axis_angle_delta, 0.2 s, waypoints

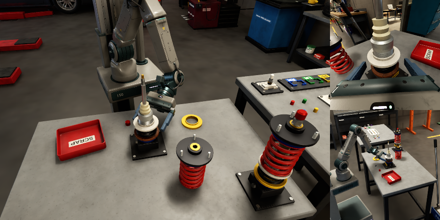R 582 -57 100, 56 -74 -37, -80 -61 1, 110. Base. Camera 1134 -256 618, -71 34 -62, 43 90 0

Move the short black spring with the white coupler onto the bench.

position: 1.1 -1.5 -0.3
base: 0.0 0.0 0.0
